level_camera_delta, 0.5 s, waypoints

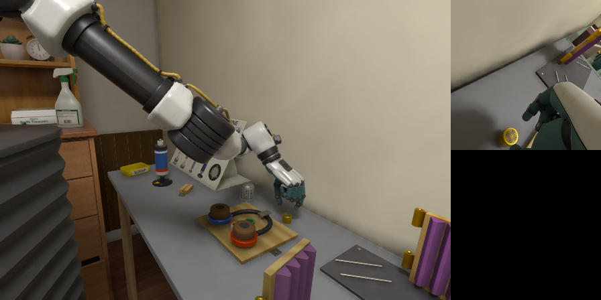R 195 341 666, 0 100 0, 81 0 -58, 22, tips 16 22 124, 15 73 126, 6 43 74, -10 40 66, -21 39 60. Base. Camera 402, 0 26 97, 100 -2 0

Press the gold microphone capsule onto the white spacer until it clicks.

R500500500500500500572t500466499i506530500m499559552r500500499l500500500 B500500500
